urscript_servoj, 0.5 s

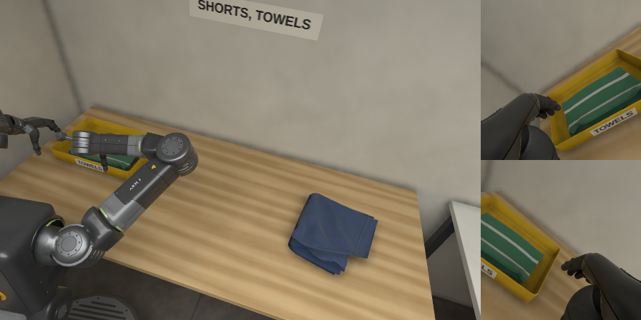R joints 121 36 -103 127 62 -83 100, 457 -93 202, 15 3 -99, 98 -9 15, 96, tips 15 -12 123, 21 106 124, 4 106 126, -13 107 122, -27 101 104. L joints 65 42 -37 126 46 -101 50, 482 175 203, 15 -5 -99, -98 9 -15, 96, tips 15 12 123, 21 -105 124, 4 -106 125, -12 -107 122, -28 -105 102. Torso joints 234. Base. Camera -308 -617 1010, 72 5 -69, 14 -99 8
servoj([2.1184, 0.6333, -1.7960, 2.2216, 1.0888, -1.4479, 1.7506]) # right
rq_move(0) # right
set_thumb([0.015, -0.012, 0.123]) # right
set_index([0.021, 0.106, 0.124]) # right
set_middle([0.004, 0.106, 0.126]) # right
set_ring([-0.013, 0.107, 0.122]) # right
set_little([-0.027, 0.101, 0.104]) # right
servoj([1.1280, 0.7259, -0.6421, 2.2060, 0.8111, -1.7712, 0.8759]) # left
rq_move(0) # left
set_thumb([0.015, 0.012, 0.123]) # left
set_index([0.021, -0.105, 0.124]) # left
set_middle([0.004, -0.106, 0.125]) # left
set_ring([-0.012, -0.107, 0.122]) # left
set_little([-0.028, -0.105, 0.102]) # left
set_torso([0.234])
set_base([0.000, 0.000, 0.0000])

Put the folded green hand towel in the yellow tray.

halt
